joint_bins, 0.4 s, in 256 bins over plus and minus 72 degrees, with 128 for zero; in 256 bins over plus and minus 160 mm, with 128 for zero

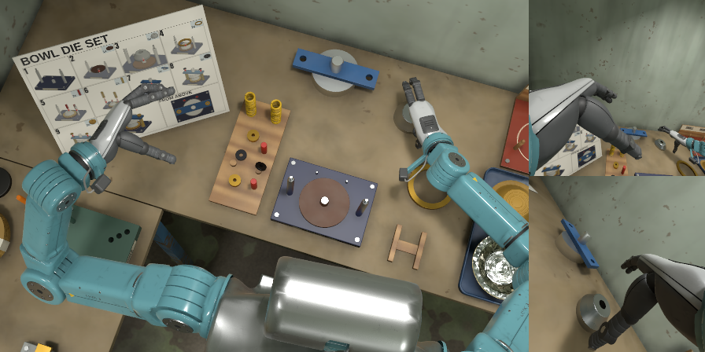R joints 70 31 -83 88 13 -35 57, 644 -74 90, 43 12 -89, 77 46 44, 96, tips 15 -27 115, 21 120 115, 4 121 116. L joints -8 61 78 132 106 -79 62, 334 362 460, 40 -75 -53, -92 -34 -22, 96, tips 15 12 123, 21 -106 124, 4 -106 125. Torso joints 294. Base. Camera 18 75 1489, 26 9 -96, 30 -95 -1

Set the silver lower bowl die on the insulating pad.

125 127 127 122 122 135 132 255 128 128 128 128 128 128 128 128 128 128 128 128 128 128 128 128 255 128 128 128 128 128 128 128 128 128 128 128 128 128
